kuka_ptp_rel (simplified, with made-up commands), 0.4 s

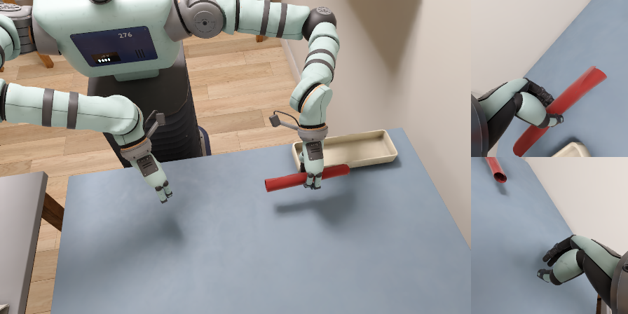R joints 122 31 -100 105 -136 68 -106, 499 79 82, 0 0 -100, 93 36 0, 16, tips 13 25 104, 18 53 105, 3 54 106. L joints 22 84 -4 111 86 -75 54, 523 421 72, 0 0 -100, -100 -4 0, 19, tips 13 -20 105, 17 -52 106, 3 -53 106. Torso joints 156. Base. Camera 875 204 766, -54 7 -84, 16 99 -2

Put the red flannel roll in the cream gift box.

R: PTP_REL {A1 -0.09, A2 -0.01, A3 -0.05, A4 -0.08, A5 0.00, A6 -0.10, A7 -0.01}
L: PTP_REL {A1 -27.87, A2 -2.06, A3 27.15, A4 -3.28, A5 7.83, A6 4.44, A7 -19.31}
L: GRIP(4.6)
